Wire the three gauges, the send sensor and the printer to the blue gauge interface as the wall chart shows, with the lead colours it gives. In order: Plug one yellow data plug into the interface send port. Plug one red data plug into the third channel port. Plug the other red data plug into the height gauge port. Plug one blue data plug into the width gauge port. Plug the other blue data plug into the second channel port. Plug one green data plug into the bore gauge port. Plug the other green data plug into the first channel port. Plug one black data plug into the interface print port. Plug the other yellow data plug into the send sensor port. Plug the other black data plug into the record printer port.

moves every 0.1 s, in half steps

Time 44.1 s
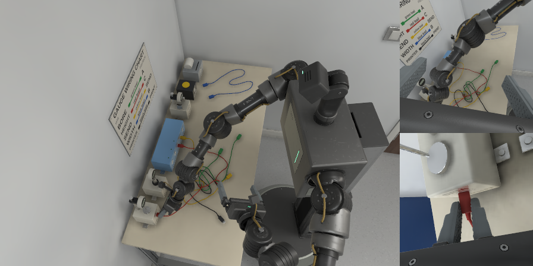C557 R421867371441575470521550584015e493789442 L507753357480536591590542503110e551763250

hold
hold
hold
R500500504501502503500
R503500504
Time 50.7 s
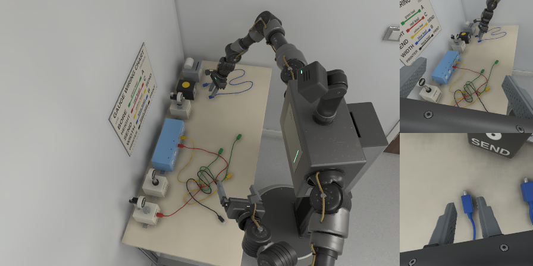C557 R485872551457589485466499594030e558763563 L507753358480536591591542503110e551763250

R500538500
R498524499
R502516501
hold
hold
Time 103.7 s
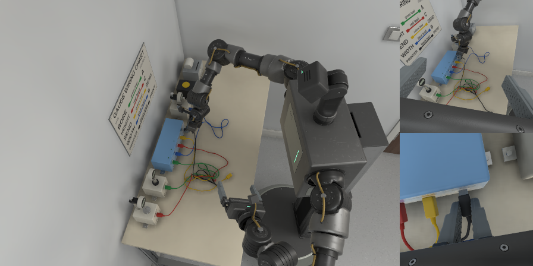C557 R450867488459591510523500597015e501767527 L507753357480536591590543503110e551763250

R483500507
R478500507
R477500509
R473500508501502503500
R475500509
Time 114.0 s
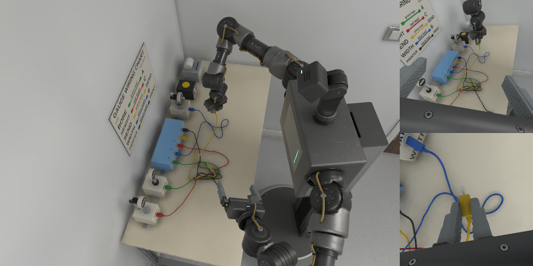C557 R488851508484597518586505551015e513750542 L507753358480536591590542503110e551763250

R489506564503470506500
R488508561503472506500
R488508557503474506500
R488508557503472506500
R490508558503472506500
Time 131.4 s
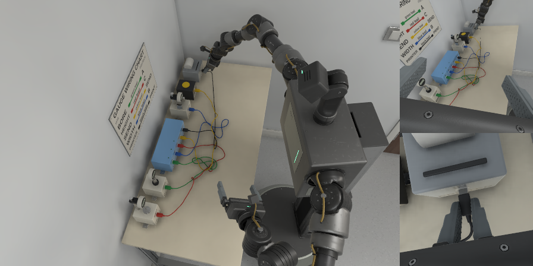C557 R477867593454588511524500597015e549764560 L507753357480536591590543503110e551764251

R484500505
R481500506502500501500
R476500508
R475500509
R472500510
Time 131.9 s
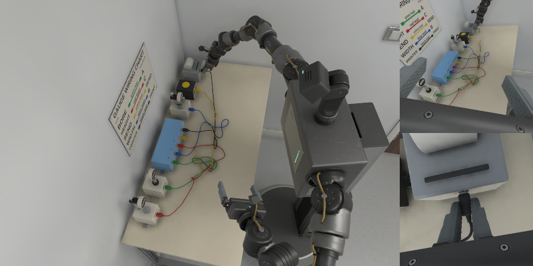C557 R475867593455589510523500597015e546765559 L507753357480536591590543503110e551764251

R473500508
R496502503502500501500
R496502503503500504500
hold
hold
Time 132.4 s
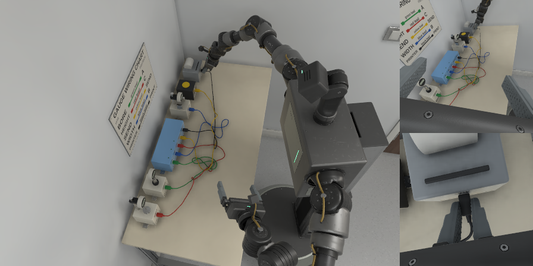C557 R475867594455589511523500597015e547764559 L507753357480536591590543503110e551764251

hold
R496502503
R496500503501500503500
R499500502
R502500501
R504500500 L499500502
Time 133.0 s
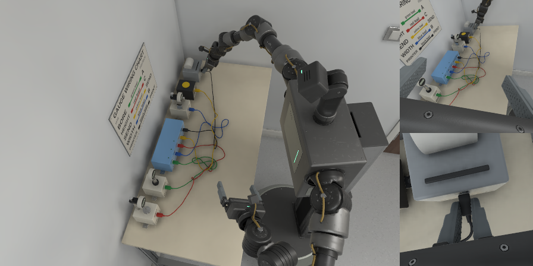C557 R475867594454588511524500597015e547764560 L507753358480536591591542503110e551764250

hold
hold
hold
R504500500500500500515
hold
hold
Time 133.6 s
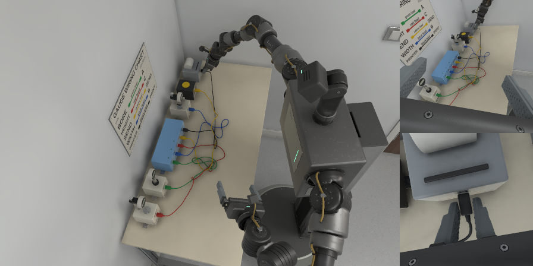C557 R475867594454588511524500597027e548764560 L507753358480536591591542503110e551764251

R500498500
R501494498
R507478495
R520460492 L501500498
R534438491
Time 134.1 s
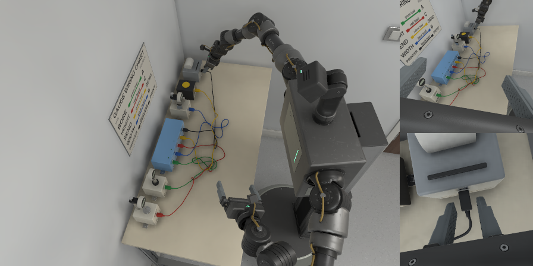C557 R477864593454588512524500597030e552761561 L506753358480536591591542503110e551764251

R547426488
R559422486
R573426482
R581432479
R584434478
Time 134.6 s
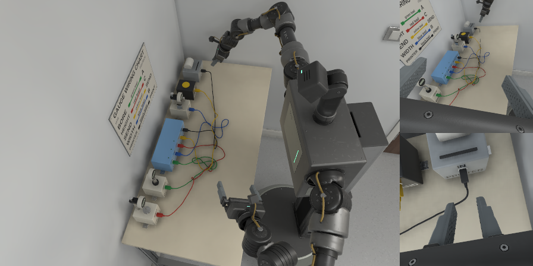C557 R492846589454588512524499597030e576753565 L507753358480536591591542503110e551764250

R584434478e608486491
R580438481e600488485
R565452484e579492487
R544468489
R522484493
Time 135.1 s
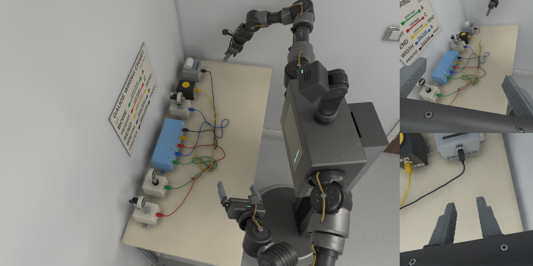C557 R509832585453588512524499597030e597750562 L507753357480536591590543503110e551763250

hold
R500500500498500499500
R501500503
hold
R502500501
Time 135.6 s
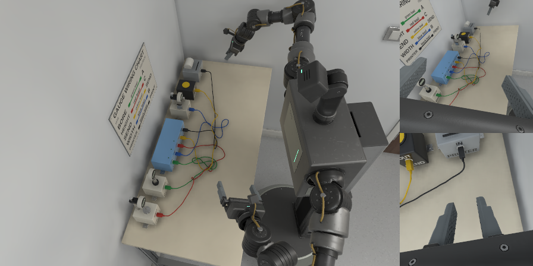C557 R510832585454588511524500597030e598750562 L507753358480536591591542503110e551763250

R498500499
R498500499
hold
hold
hold
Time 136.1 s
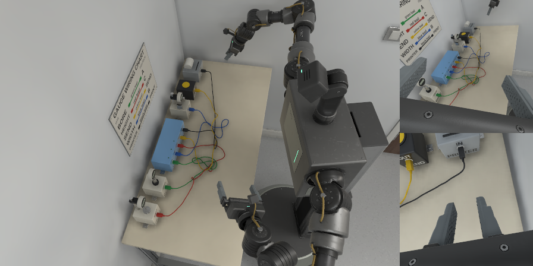C557 R510832585454588511524500597030e598750562 L507753358480536591591542503110e551763250

hold
hold
hold
hold
hold
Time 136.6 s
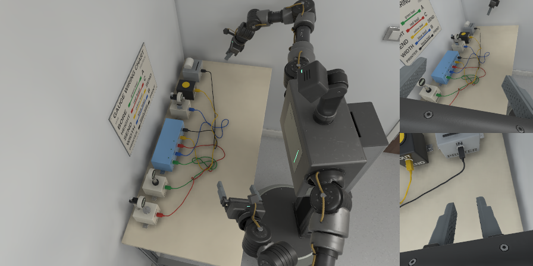C557 R510832585454588511524500597030e598750562 L507753358480536591591542503110e551763250

done
